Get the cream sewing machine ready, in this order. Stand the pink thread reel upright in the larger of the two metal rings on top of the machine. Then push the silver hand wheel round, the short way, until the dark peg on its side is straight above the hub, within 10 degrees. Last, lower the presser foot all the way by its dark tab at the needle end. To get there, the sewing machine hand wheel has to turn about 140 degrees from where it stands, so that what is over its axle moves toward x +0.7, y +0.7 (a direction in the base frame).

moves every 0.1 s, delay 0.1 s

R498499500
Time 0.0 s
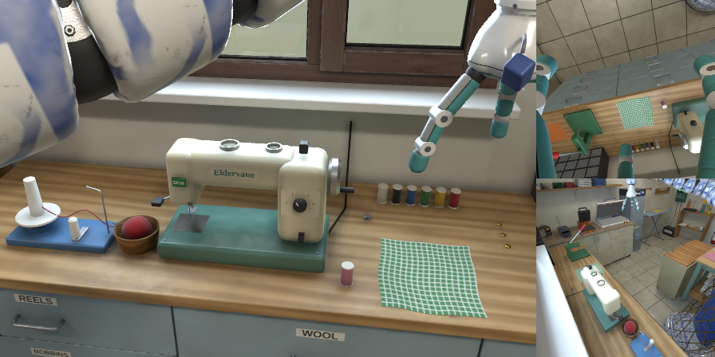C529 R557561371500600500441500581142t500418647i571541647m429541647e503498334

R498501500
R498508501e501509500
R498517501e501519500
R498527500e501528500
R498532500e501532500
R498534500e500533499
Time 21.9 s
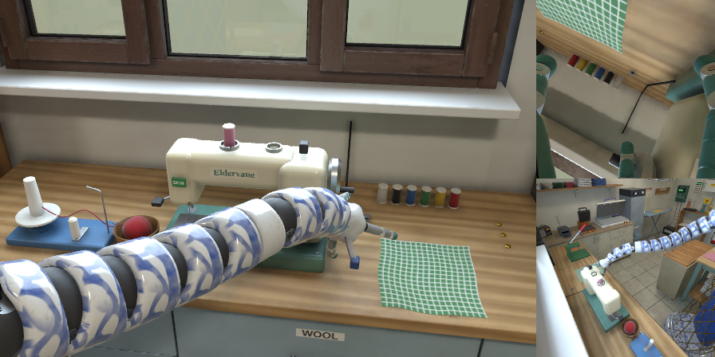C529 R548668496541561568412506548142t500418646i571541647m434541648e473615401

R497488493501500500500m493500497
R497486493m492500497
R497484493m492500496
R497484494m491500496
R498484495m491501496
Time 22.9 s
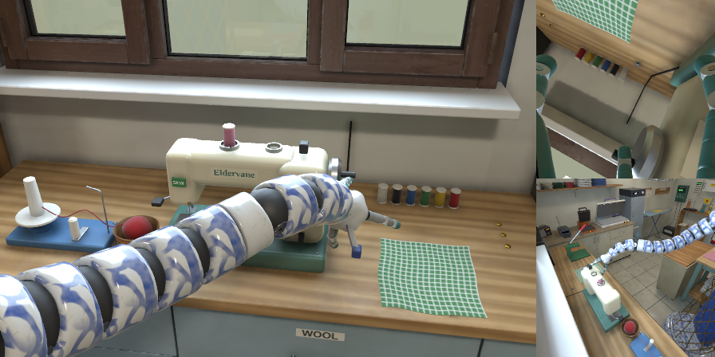C529 R548658492541560568412506548142t500418646i571541647m426541645e467615401

R499486507m498501500
R499488508m498501500
R499489508m498501499
R500492508m499501499
R500493506m499501499
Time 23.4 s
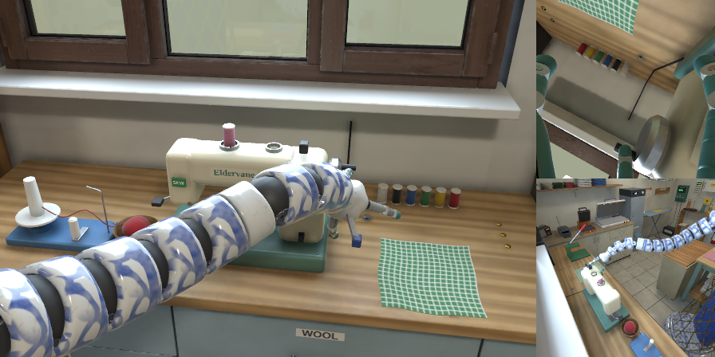C529 R548653495541560568412506548142t500418646i571541647m427541646e468612402

R500496504
Rm499501500
Rm500501500
R498499501m501500500
hold
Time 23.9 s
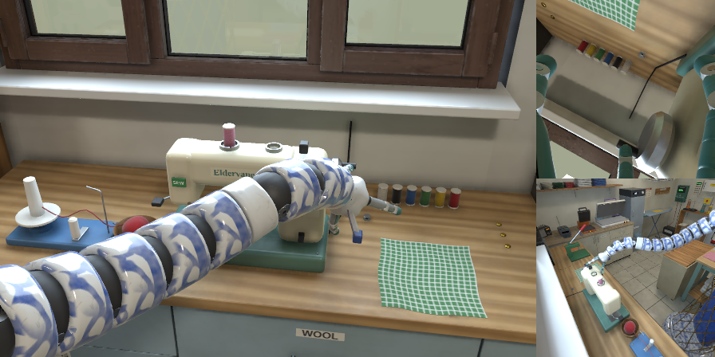C529 R548652496541560569412505548142t500418646i571541647m428542646e469611403

hold
R497498490t500506500i495497500m505497500
R495497479
R491496467t500505500m505497500
R488495461t500503500i496498500m504497500
R480496462499501501500t500503500i496498500m504497500
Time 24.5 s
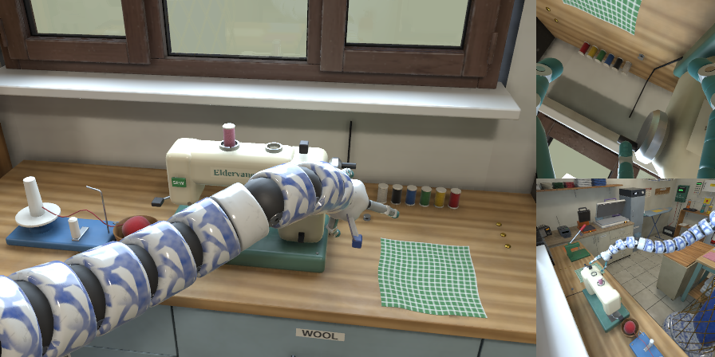C529 R546651489541560569412505547136t500424647i566538647m434538647e465613402

R469495467498503503500i496498500m504497500
R457493475498505505500t500503500i496498500m504498500
R444493481497507507500t500503500i496498500m504498500
R437492486497508508500t500503500i496498500m504498500e433492523
R431493489496509509500t500503500i496498500m504498500e430488524
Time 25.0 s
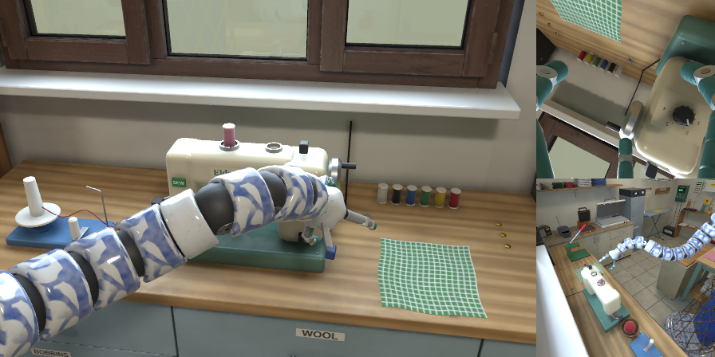C529 R532648477541563566414501552123t500429647i559534647m441534647e445617405

R429494492496509510500t500504500i496498500m504498500
R428495495495509510500t500504500i496497500m504498500
R428496498495509510500t500504500i496497500m504498500
R428496502495509510500t500503500i496497500m504497500
R428496507495509510500t500503500i496498500m504497500
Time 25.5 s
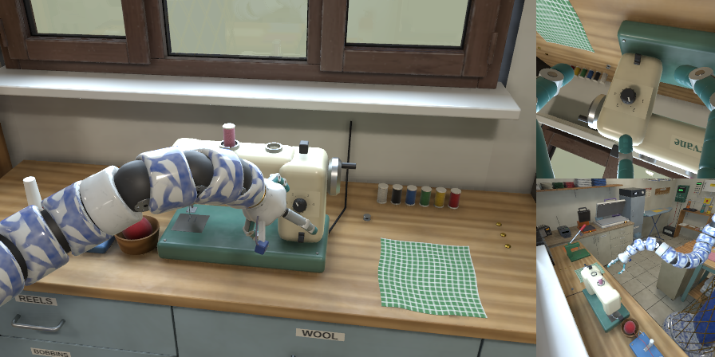C529 R503646474539572558422493562110t500435647i554531647m446531647e416612414

R429497511496509510500t500504500i496498500m505497500e441482514
R429498516496509510500t500504500i496498500m505498500
R432500519496509510500t500504500i496498500m505498500e451489511
R436500520496508509500t500504500i496498500m505498500e459499509
R438501520496508509500t500504500i496497500m504497500e466509507
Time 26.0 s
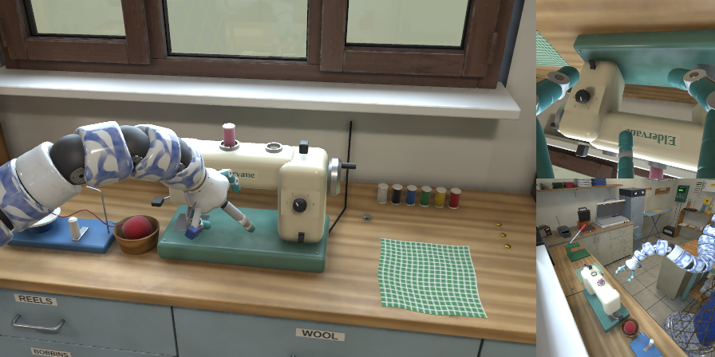C529 R475646479535579549431486571097t500440647i548528647m453527646e393606419

R438500521497508509500t500504500i496497500m504497500e469508508
R435501521497508509500t500504500i496497500m504497500
R433501522497508509500t500504500i496498500m504498500
R433502524496508509500t500504500i496498500m504498500
R434502526496509510500t500504500i496498500m504498500
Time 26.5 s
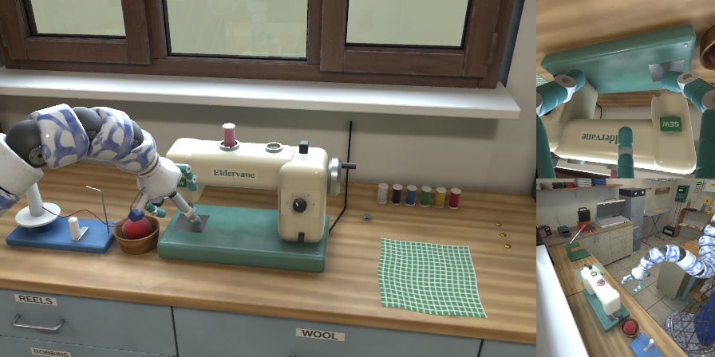C529 R449647488531585542442482579084t500446647i542524647m459524646e378608422

R438504532496508509500t500505500i496498500m504498500
R443508538497507508500t500505500i496498500m504498500
R456512547498505506500t500505500i496498500m504498500
R470516554t500505500i496498500m504497500
R486517556t500505500i496497500m504497500
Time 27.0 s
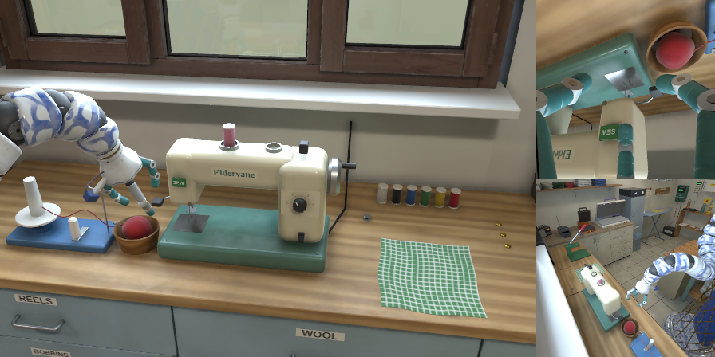C529 R426650503525591534453480586071t500454647i537521647m464521647e369605428

R498517554t500505500i496497500m504497500
R504518547t500505500i496497500m504498500
R506515540t500505500i495498500m505498500
R505512533t500505500i495498500m504498500
R504509525t500505500i495498500m504498500
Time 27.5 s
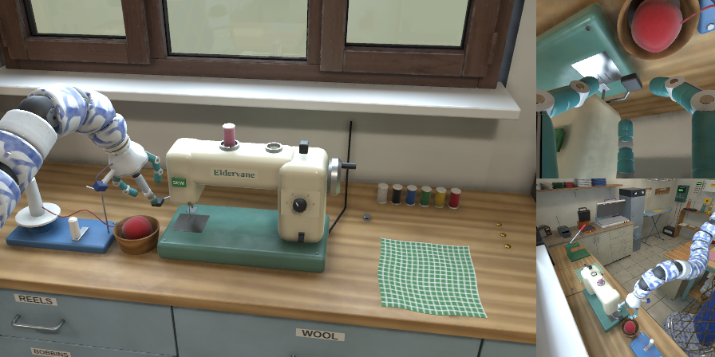C529 R426657524525591533454481587057t500461647i531518647m470517647e383605439

R504505517t500505500i496497500m504497500
R502503509t500505500i496497500m504497500
Rt500505500i496497500m504497500
Rt500505500i495497500m504498500
Rt500505500i495498500m504498500
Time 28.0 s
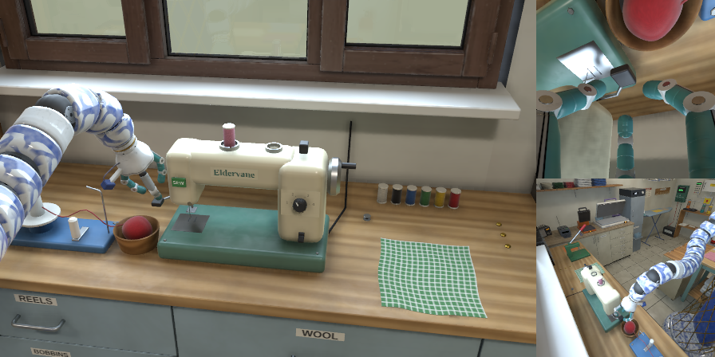C529 R427660530524591534454480586042t500469647i525514647m476513647e391604442

Rt500505500i495498500m504498500
Rt500505500i495497500m504498500
Rt500505500i495497500m504498500
R500500498t500505500i495497500m504498500
Rt500505500i495497500m504498500
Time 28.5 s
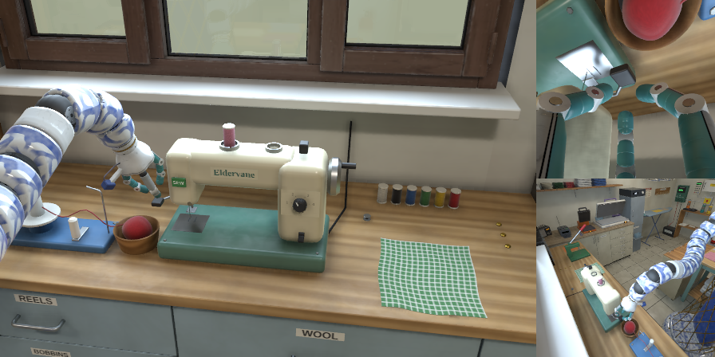C529 R427660530524591535453479586027t500477647i518510647m482511647e391604442

Rt500505500i495497500m504497500
Rt500505500i495497500m504497500
R499499499t500505500i495497500m505497500
Rt500505500i495497500m505498500
Rt500505500i495497500m505498500
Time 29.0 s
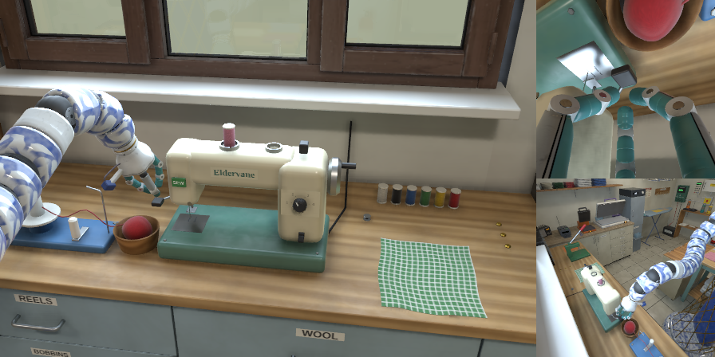C529 R427660529524591535453479586012t500485647i511506647m487507647e391604442

Rt500505500i495497500m505497500
Rt500505500i495497500m505497500
Rt500505500i496498499m505497500
R499502500t500505500m505497499
R500504500t500503499i495497498m504498498
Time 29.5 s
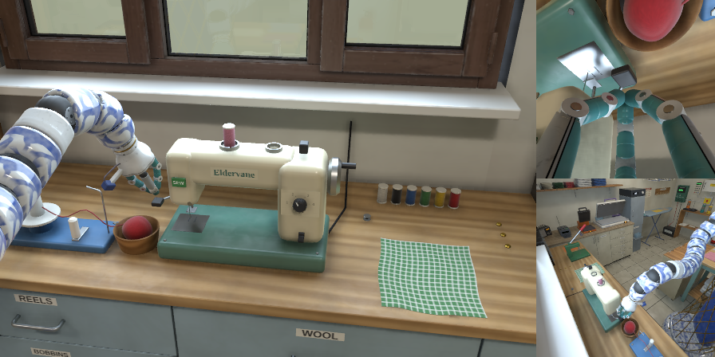C529 R427660529524591535453479586000t500491647i506504648m493504648e391604442

R500506500t500505497i493496496m507496496
R501506501t500505497m507496496
R501507501
R501507501
R500507500
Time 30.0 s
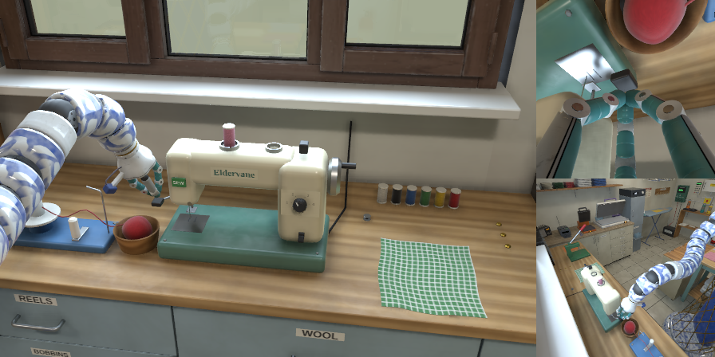C529 R428662530524591535454479586000t500492647i506503648m493504648e392605442

R500507500
R500507500
R500507500t500504498i494496496
R499507499
R499507499m506496496
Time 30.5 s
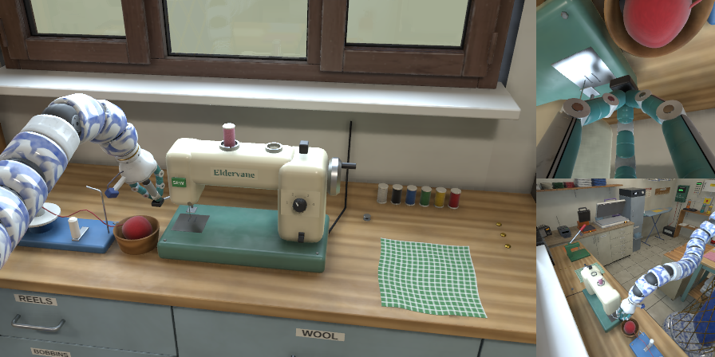C529 R428665530524591535453479586000t500492647i506503648m493504648e393607442

R499508499t500507496i490494494m510494494
R499508499t500506497i492495495m509495495
R499508499i491495495
R499507499
R499507499
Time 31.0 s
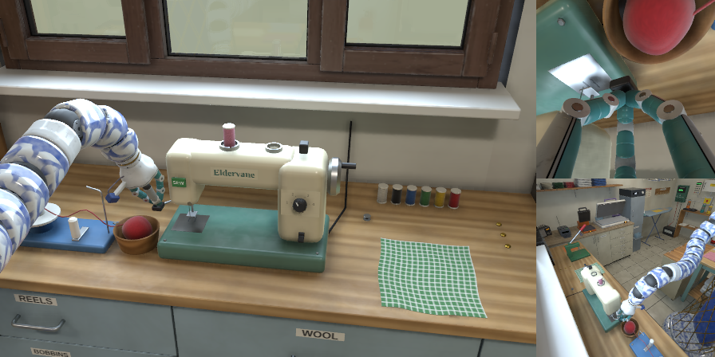C529 R428669530524591535453479586000t500492647i506503647m493503647e393608442

R500507499
R500507499
R500507499
R499506500
R499506500
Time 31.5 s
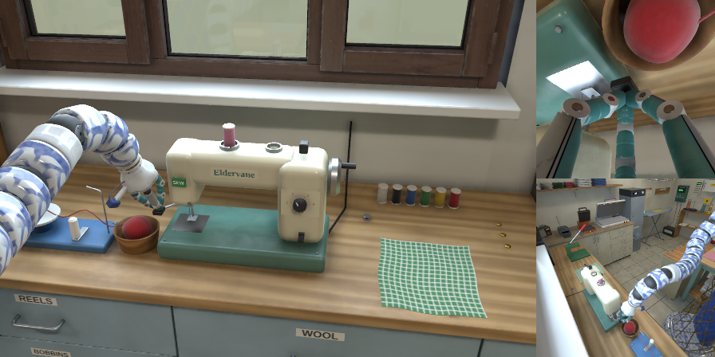C529 R428672530524591535453479586000t500492647i505503647m493503647e394610441

R499499500t500506497m510495495
Rt500507497i490494494m510495494
hold
hold
hold
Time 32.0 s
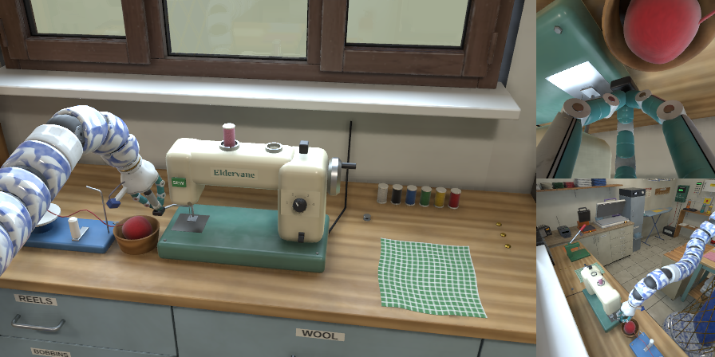C529 R428672530524591535453479586000t500493647i505503647m494503647e394610441

hold
R498489498t500506497i491494495
R496478495t500494500i502501499m498501499
R492464490t500478502i524514502m477514502
R488457483t500461501i536521500m466520501
R484452474t500467500i534520499m465521499
R481450468t500476498i523513498
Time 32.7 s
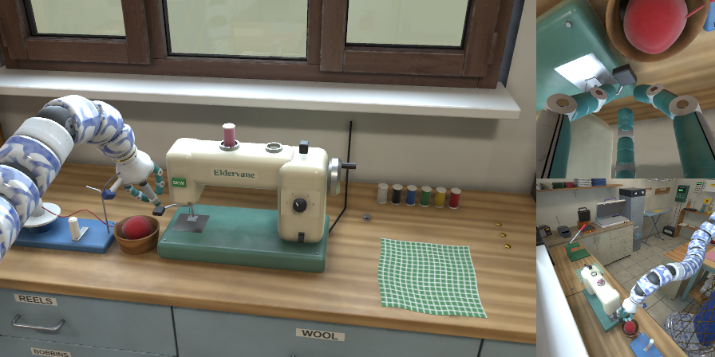C529 R426663527524591535453479586038t500472649i523513649m477513649e388607440

R481454463i511506498
R480459463m496502499
R482465467
R485469471
R487473478
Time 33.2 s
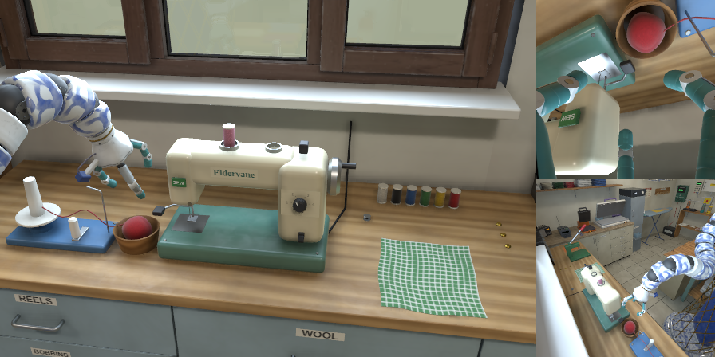C529 R419645514523590536453478586088t500448647i545526647m455526646e371600434

R489479482
R492486489
R496492494
hold
hold
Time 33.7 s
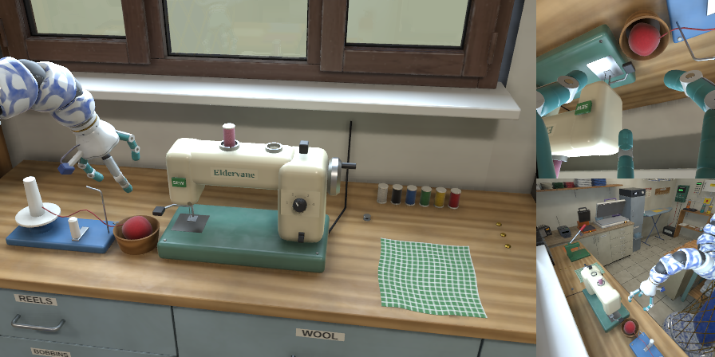C529 R415637507524591535453479586088t500448647i545526647m455526646e363596431

R499499500500500500500
hold
hold
R499499499
hold
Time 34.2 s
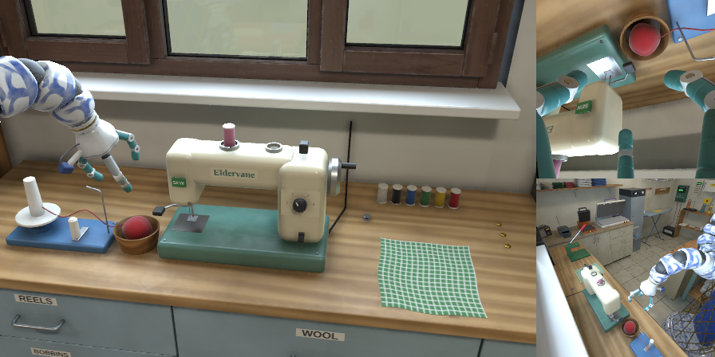C529 R415637507524591535453479586088t500448647i545526647m455526646e363596432

hold
hold
hold
hold
hold
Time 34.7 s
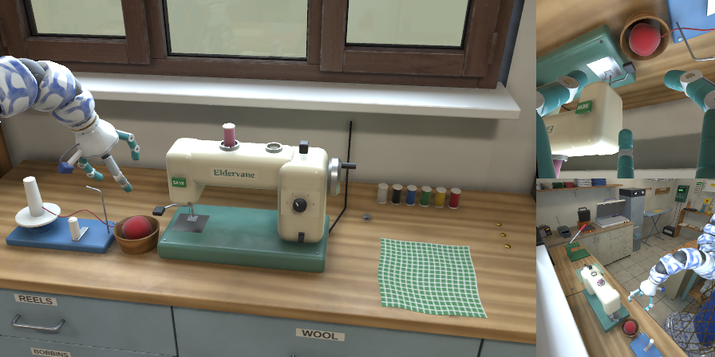C529 R415637507524591535454479586088t500448647i545526647m455526646e363596432

done
